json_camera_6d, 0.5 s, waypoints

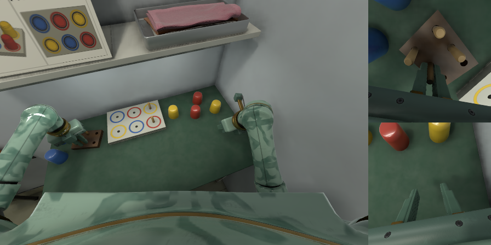R 180 13 587, -15 15 98, 94 -30 19, 40. L -466 90 610, 0 53 85, 77 -54 34, 11. Base. Head 0 58. Camera 606, 0 -53 -85
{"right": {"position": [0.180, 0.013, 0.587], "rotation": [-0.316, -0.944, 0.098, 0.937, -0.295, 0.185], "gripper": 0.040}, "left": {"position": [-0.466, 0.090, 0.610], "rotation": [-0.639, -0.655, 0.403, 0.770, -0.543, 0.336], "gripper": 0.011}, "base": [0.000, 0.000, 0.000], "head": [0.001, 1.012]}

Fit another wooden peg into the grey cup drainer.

{"right": {"position": [0.180, 0.013, 0.587], "rotation": [-0.318, -0.944, 0.092, 0.938, -0.298, 0.178], "gripper": 0.040}, "left": {"position": [-0.467, 0.080, 0.594], "rotation": [-0.635, -0.661, 0.400, 0.772, -0.540, 0.335], "gripper": 0.000}, "base": [0.000, 0.000, 0.001], "head": [0.000, 1.012]}
